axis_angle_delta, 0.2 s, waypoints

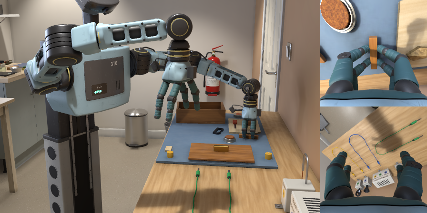R 552 -141 1135, 0 0 -100, 0 100 0, 112, tips 19 -66 131, 19 66 131, -19 66 131, -19 -66 131. L 442 555 850, 1 0 -100, -33 94 0, 11, tips 19 13 130, 19 -14 131, -19 -13 131, -19 14 131. Base. Camera 1113 -918 1393, -61 75 -25, 78 62 -1

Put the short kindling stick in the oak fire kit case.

right position: 0.0 0.0 0.0; rotation: 0.94 0.29 -0.15 0.1
left position: 0.0 0.0 0.0; gripper: 0.0; thumb: 0.0 -0.7 -0.3; index: 0.0 1.2 -0.5; middle: 0.0 1.4 -0.6; ring: 0.0 -1.3 -0.5
base: 0.0 0.0 0.0
